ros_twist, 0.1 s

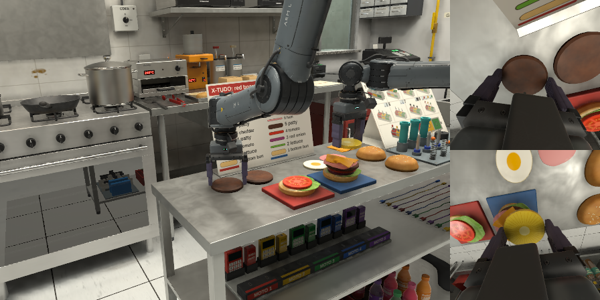R 291 -118 924, 0 0 -100, 0 -100 0, 82. L 440 231 823, -1 0 -100, -50 -86 0, 94. Base. Camera -453 735 1246, 83 -46 -30, -50 -87 -3

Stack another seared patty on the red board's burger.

right_twist: {linear: {x: -0.034, y: 0.089, z: -0.069}, angular: {x: 0.00, y: 0.00, z: 0.00}}
right_gripper: {position: 0.081}
left_twist: {linear: {x: -0.001, y: 0.003, z: -0.034}, angular: {x: 0.00, y: 0.00, z: 0.00}}
left_gripper: {position: 0.094}
cmd_vel: {linear: {x: 0.000, y: 0.000}, angular: {z: 0.00}}
